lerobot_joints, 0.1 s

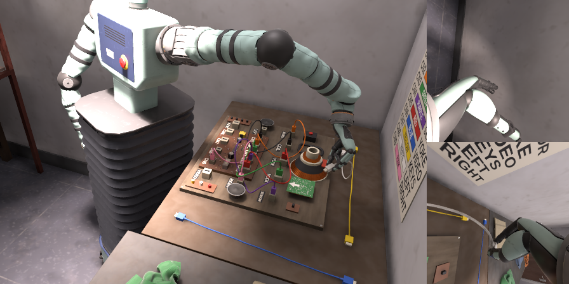R joints 67 108 -101 88 -134 103 -113, 201 -688 1005, -41 15 -90, -33 -94 0, 3, tips 12 29 105, 13 51 106, 5 37 53. L joints -35 16 -38 54 26 93 100, 52 303 711, 94 1 35, -27 -61 74, 81, tips 13 10 103, 18 -89 104, 3 -90 105. Torso joints 320. Base. Camera -593 -1050 1613, 56 61 -56, 76 -65 4
{"right_j1.pos": 66.8, "right_j2.pos": 108.3, "right_j3.pos": -101.2, "right_j4.pos": 88.5, "right_j5.pos": -134.2, "right_j6.pos": 102.6, "right_j7.pos": -113.4, "right_grip.pos": 4, "right_thumb_x.pos": 11.8, "right_thumb_y.pos": 28.6, "right_thumb_z.pos": 104.8, "right_index_x.pos": 12.9, "right_index_y.pos": 50.8, "right_index_z.pos": 106.4, "right_middle_x.pos": 5.5, "right_middle_y.pos": 37.4, "right_middle_z.pos": 53.5, "left_j1.pos": -35.2, "left_j2.pos": 15.5, "left_j3.pos": -37.9, "left_j4.pos": 54.4, "left_j5.pos": 25.7, "left_j6.pos": 93.4, "left_j7.pos": 99.7, "left_grip.pos": 100, "left_thumb_x.pos": 12.7, "left_thumb_y.pos": 10.4, "left_thumb_z.pos": 103.3, "left_index_x.pos": 17.8, "left_index_y.pos": -89.1, "left_index_z.pos": 104.2, "left_middle_x.pos": 3.4, "left_middle_y.pos": -89.6, "left_middle_z.pos": 105.2, "t1.pos": 320.4, "forward.pos": 0.0, "left.pos": 0.0, "turn_left.pos": 0.0}

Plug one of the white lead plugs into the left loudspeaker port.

{"right_j1.pos": 69.8, "right_j2.pos": 107.3, "right_j3.pos": -97.6, "right_j4.pos": 88.0, "right_j5.pos": -133.6, "right_j6.pos": 116.0, "right_j7.pos": -105.8, "right_grip.pos": 0, "right_thumb_x.pos": 13.7, "right_thumb_y.pos": 44.0, "right_thumb_z.pos": 99.4, "right_index_x.pos": 15.4, "right_index_y.pos": 34.4, "right_index_z.pos": 101.0, "right_middle_x.pos": 5.4, "right_middle_y.pos": 37.4, "right_middle_z.pos": 53.4, "left_j1.pos": -35.2, "left_j2.pos": 15.5, "left_j3.pos": -37.8, "left_j4.pos": 54.5, "left_j5.pos": 25.7, "left_j6.pos": 93.4, "left_j7.pos": 99.6, "left_grip.pos": 100, "left_thumb_x.pos": 12.7, "left_thumb_y.pos": 10.2, "left_thumb_z.pos": 103.3, "left_index_x.pos": 17.8, "left_index_y.pos": -89.0, "left_index_z.pos": 104.3, "left_middle_x.pos": 3.4, "left_middle_y.pos": -89.4, "left_middle_z.pos": 105.3, "t1.pos": 320.4, "forward.pos": 0.0, "left.pos": 0.0, "turn_left.pos": 0.0}
